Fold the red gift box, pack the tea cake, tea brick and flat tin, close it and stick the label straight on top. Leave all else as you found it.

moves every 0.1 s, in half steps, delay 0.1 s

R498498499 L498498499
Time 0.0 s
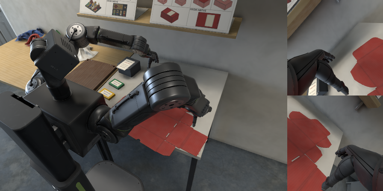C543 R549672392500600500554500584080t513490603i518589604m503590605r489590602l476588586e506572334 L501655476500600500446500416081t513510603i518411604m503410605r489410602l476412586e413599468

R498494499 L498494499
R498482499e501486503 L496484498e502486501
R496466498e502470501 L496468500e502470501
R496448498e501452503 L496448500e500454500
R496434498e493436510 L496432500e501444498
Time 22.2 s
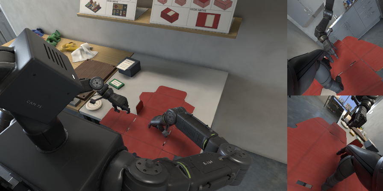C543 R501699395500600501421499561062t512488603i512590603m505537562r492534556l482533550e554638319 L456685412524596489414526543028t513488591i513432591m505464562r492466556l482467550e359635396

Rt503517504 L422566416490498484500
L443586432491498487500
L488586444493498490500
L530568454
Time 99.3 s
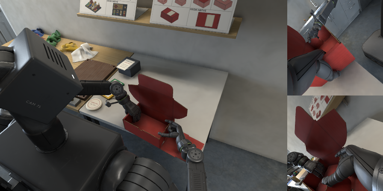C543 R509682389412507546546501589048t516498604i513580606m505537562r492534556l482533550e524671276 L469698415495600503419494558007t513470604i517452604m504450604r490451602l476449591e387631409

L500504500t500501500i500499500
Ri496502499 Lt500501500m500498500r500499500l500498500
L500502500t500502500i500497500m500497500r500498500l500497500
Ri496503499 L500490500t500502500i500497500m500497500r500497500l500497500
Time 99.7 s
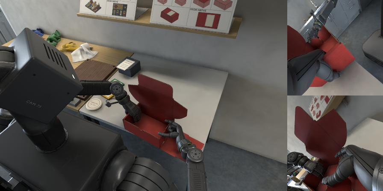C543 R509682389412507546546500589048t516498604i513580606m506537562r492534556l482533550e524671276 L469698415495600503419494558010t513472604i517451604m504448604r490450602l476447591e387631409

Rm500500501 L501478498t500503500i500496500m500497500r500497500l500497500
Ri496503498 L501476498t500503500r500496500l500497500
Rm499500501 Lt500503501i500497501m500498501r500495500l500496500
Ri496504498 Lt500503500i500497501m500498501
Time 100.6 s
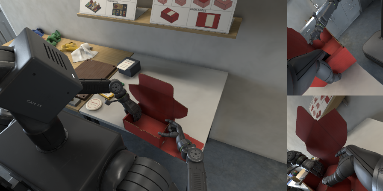C543 R509682389412507546546500589048t516498604i513582605m505537563r492534556l482533550e524671276 L469694414496600503418495558021t512478604i517444605m504444605r490443602l476442591e386630409

Rt480498496i496501499
Ri496500499m501499500
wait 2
Rt480498497i495501500
hold
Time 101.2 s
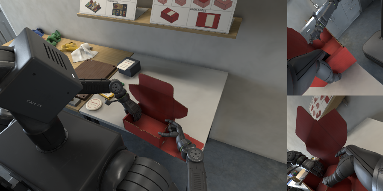C543 R509682389412507546546501589047t515498604i513580606m506536563r492534556l482533550e524671276 L469694414496600503418495558021t512478604i517444605m504444605r490443602l476442591e386630409

hold
Rt479499496
Ri496500499m500501500
Rt478499496i496502498m499501500
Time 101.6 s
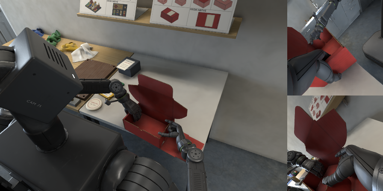C543 R509682389412507546546501589047t515499604i513580606m506536562r492534556l482533550e524671276 L469694414496600503418495558021t512478604i517444605m504444605r490443602l476442591e386630409

Ri496503498
Ri496504498
hold
hold
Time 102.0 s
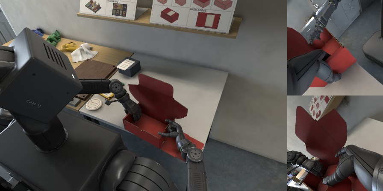C543 R509682389412507546546501589048t515498604i513581605m505537562r492534556l482533550e524671276 L469694414496600503418495558021t512478604i517444605m504444605r490443602l476442591e386630409

hold
Rt479499496i496502499
Ri496501499
Rt478499495m501500500
Rt478499496
Ri496501500
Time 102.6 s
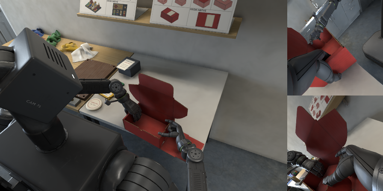C543 R509682389412507546546501589047t514498604i513580605m505537562r492534556l482533550e524671276 L469694414496600503418495558021t512478604i517444605m504444605r490443602l476442591e386630409

Ri496500500
Rt479499496
Rt479499496
hold
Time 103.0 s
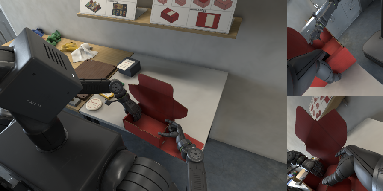C543 R509682389412507546546501589048t515498604i513580606m506537562r492534556l482533550e524671276 L469694414496600503418495558021t512478604i517444605m504444605r490443602l476442591e386630409

Ri496501499
Rt478500496m499500500
Ri496502499
hold
Rt477500496
hold
Ri496502499
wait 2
Rt476500495
hold
Ri496502498
Rm501499500
hold
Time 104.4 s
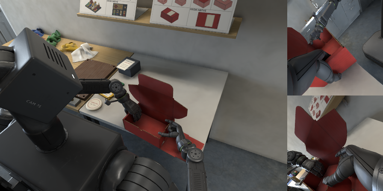C543 R509682389412507546546501589047t514499604i513581606m505537562r492534556l482533550e524671276 L469694414496600503418495558021t512478604i517444605m504444605r490443602l476442591e386630409

hold
hold
Ri496501500
Ri497500500m500501500
Rt478499496
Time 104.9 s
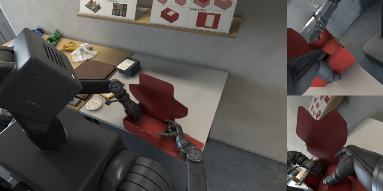C543 R509682389412507546546501589047t514499604i513582605m506536562r492534556l482533550e524671276 L469694414496600503418495558021t512478604i517444605m504444605r490443602l476442591e386630409

Rt479499496i497499500m499501500
Ri496499500
Rt480499496
Rt480499496m500500501
hold
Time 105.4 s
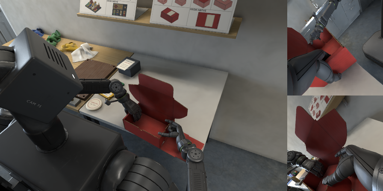C543 R509682389412507546546501589048t515498604i513580606m505537562r492534556l482533550e524671276 L469694414496600503418495558021t512478604i517444605m504444605r490443602l476442591e386630409

Rt481499497 Lt500498500i500501500m500502500r500502500l500502500
Ri496501499 L500500500495500496500t500495500i500504500m500504500r500505500l500505500
L500500500493502490500m500504500
L497500501489502486500t500496500i500504500m500504500r500505500l501505500
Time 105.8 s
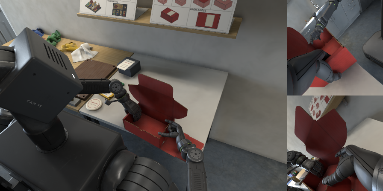C543 R509682389412507546546501589047t516498604i513580606m505536563r492534556l482533550e524671276 L469694414497600501418497558014t512474604i517447605m504447605r490447602l476445591e386631409

Ri495502499 L497500503490502484500t500496500i500504500m500504500r500505500l501505500
L497500503488500483500t500498500i500504500m500504500r500505500
Rt479499497i495502499 L498500504489500482500i501500500m499500500r500505500l500504500
Rt479499496m500501500 L498502504489500482500t502488496i500505498m500502499r500503500
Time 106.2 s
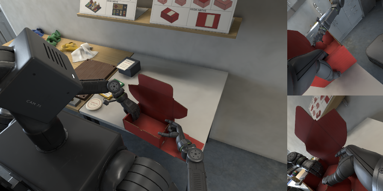C543 R509682389412507546546501589048t516498604i513581606m505536563r492534556l482533550e524671276 L469694415506600495419508558009t512472605i517451605m503451605r490451602l477450591e383633407

Ri495502498 L498502504488500483500t503475489i500511495m500505497r500504498e488512492
Rt478499496 L499502502491500487500t505467482i499516493m501508496r501506498
Ri495503498 L500502500494500493500l500502500
L503504499505500509500i499516493m500508497r501506498
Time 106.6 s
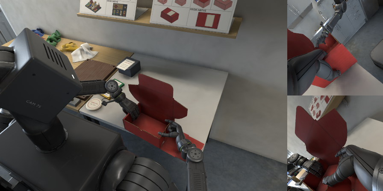C543 R509682389412507546546501589048t515498604i513580605m505537563r492534556l482533550e524671276 L469694415514599490420517558004t513469603i517453604m504452604r490452603l477450592e382635406

Rt478499496i495503499 L503510497516500523500l501503499
Ri496502499m500499499 L506514496524498533500r500507497l501504499
Ri496501499 L506516496528498539500t504471485i498514494m501507497r500506497
Ri496500499 L506518496529498542500t503473486i498513494m501506497l500502500
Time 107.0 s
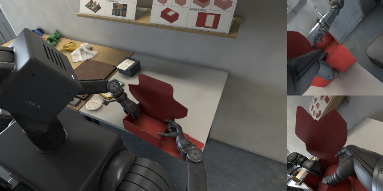C543 R509682389412507546546501589047t515499604i513581605m505537562r492534556l482533550e524671276 L469695415500600500419500559003t513469604i519453604m503453604r489453602l477453591e385631409

Rt477498495 L504520495529498542500t503474487i498511495m501505498r501504499
Rt477498495i496500499 L503520497523498532500t503475489i499510496m500504499r501503499
Ri496500500 Lt503475488m500503499r501501500
Rm500500501 L499518502t504473487i500510496m500504499r500503499
